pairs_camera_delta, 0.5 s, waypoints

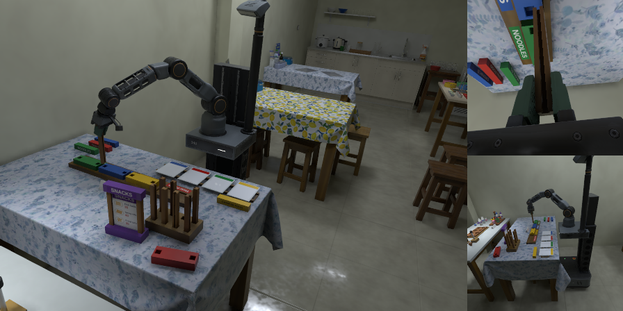R -622 -109 1540, -42 76 51, -35 38 -86, 17. Base. Camera 839, 8 -90 -42

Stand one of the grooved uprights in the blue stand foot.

position x=-27 y=+1 z=+18 rotation rx=-0.4 ry=+4.2 rz=+2.4 grip=-17 | base forward=+0 left=+0 turn_left=+0.0
